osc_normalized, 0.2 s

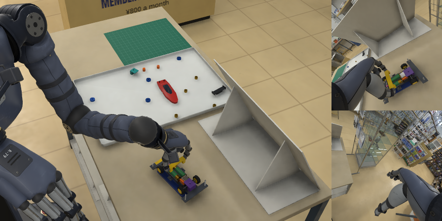R 472 -189 468, 0 0 -100, 100 0 0, 96, tips 15 -12 123, 21 106 124, 4 106 125, -13 107 122, -28 104 102. L 511 254 86, 0 0 -100, -44 -90 0, 37, tips 15 -11 124, 15 -80 125, 6 -45 63, -10 -43 56, -22 -41 51. Base. Camera 789 -418 1010, -30 65 -70, 91 42 0

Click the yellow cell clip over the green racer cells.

[0.000, 0.000, 0.000, 0.000, 0.000, 0.000, -1.00, 0.000, 0.000, 0.000, 0.000, 0.000, 0.000, 0.000, 0.000, 0.000, 0.000, 0.000, 0.000, 0.000, 0.000, 0.000, 0.002, -0.001, -0.006, 0.000, 0.000, 0.000, 0.55, 0.000, 0.000, 0.000, 0.000, 0.000, 0.000, 0.000, 0.000, 0.000, 0.000, 0.000, 0.000, 0.000, 0.000, 0.000, 0.000, 0.000, 0.000]
